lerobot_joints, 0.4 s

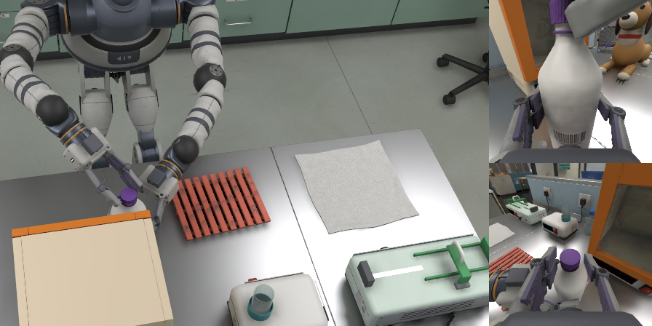R joints 130 21 91 42 -65 -46 -20, 721 -100 214, 71 55 -44, 61 -79 -1, 48. L joints 108 0 107 33 -68 -22 -39, 732 -91 100, 68 -70 -21, -72 -69 0, 79. Torso joints 378. Camera 1680 -243 1512, -59 25 -77, 25 96 12
{"right_j1.pos": 130.2, "right_j2.pos": 21.0, "right_j3.pos": 91.4, "right_j4.pos": 42.4, "right_j5.pos": -65.2, "right_j6.pos": -46.4, "right_j7.pos": -19.9, "right_grip.pos": 40, "left_j1.pos": 107.7, "left_j2.pos": -0.3, "left_j3.pos": 107.1, "left_j4.pos": 33.4, "left_j5.pos": -68.3, "left_j6.pos": -22.0, "left_j7.pos": -39.3, "left_grip.pos": 66, "t1.pos": 378.4}

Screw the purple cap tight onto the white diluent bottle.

{"right_j1.pos": 128.5, "right_j2.pos": 18.5, "right_j3.pos": 95.6, "right_j4.pos": 34.7, "right_j5.pos": -60.4, "right_j6.pos": -51.0, "right_j7.pos": -31.2, "right_grip.pos": 6, "left_j1.pos": 107.9, "left_j2.pos": -0.5, "left_j3.pos": 107.0, "left_j4.pos": 32.9, "left_j5.pos": -68.2, "left_j6.pos": -22.4, "left_j7.pos": -39.3, "left_grip.pos": 58, "t1.pos": 378.4}
